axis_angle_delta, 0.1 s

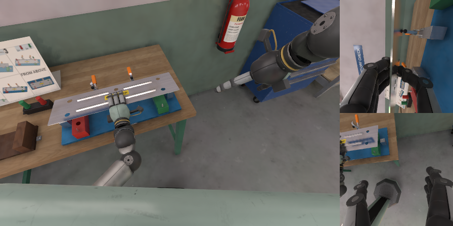R 453 -207 365, 37 23 -90, 34 -93 -10, 126, tips 0 -75 145, 23 74 147, 0 74 147, -23 74 147. L 550 255 176, 93 36 -5, -5 -1 -100, 0, tips 0 10 143, 23 -3 144, 0 -3 144, -23 -3 144. Base. Camera 124 1 704, 54 2 -84, 3 -100 0

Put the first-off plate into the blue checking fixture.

right position: 0.0 0.0 0.0; rotation: -0.27 -0.96 -0.01 0.1
left position: 0.2 0.8 -2.6; rotation: 0.64 -0.50 0.58 0.9; gripper: 0.0; thumb: 0.0 -2.5 -1.5; index: 0.0 1.1 -0.6; middle: 0.0 1.1 -0.5; ring: 0.0 1.2 -0.6
base: 0.0 0.0 0.0
